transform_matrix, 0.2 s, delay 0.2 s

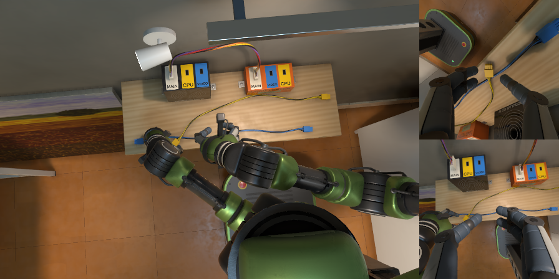R 316 274 1103, 50 0 -87, 0 -100 0, 24, tips 0 -21 146, 12 20 147, -12 20 146. L 319 423 892, 5 -19 -98, 80 59 -7, 38, tips 0 28 146, 12 -27 147, -12 -27 147. Base. Camera 181 304 1952, 13 -1 -99, -9 -100 0
right matrix: 0.867 -0.002 0.499 0.316 -0.002 -1.000 0.000 0.274 0.499 -0.001 -0.867 1.103; gripper: 0.024; thumb: 0.000 -0.021 0.146; index: 0.012 0.020 0.147; middle: -0.012 0.020 0.146
left matrix: -0.596 0.801 0.051 0.319 0.783 0.594 -0.185 0.423 -0.178 -0.071 -0.981 0.892; gripper: 0.038; thumb: 0.000 0.028 0.146; index: 0.012 -0.027 0.147; middle: -0.012 -0.027 0.147
base: 0.000 0.000 0.000

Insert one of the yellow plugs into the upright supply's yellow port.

right matrix: 0.867 -0.002 0.499 0.316 -0.003 -1.000 0.001 0.273 0.499 -0.002 -0.867 1.103; gripper: 0.025; thumb: 0.000 -0.021 0.145; index: 0.012 0.021 0.147
left matrix: -0.595 0.802 0.058 0.317 0.782 0.594 -0.187 0.421 -0.184 -0.066 -0.981 0.884; gripper: 0.022; thumb: 0.000 0.016 0.143; index: 0.012 -0.018 0.145; middle: -0.012 -0.018 0.145
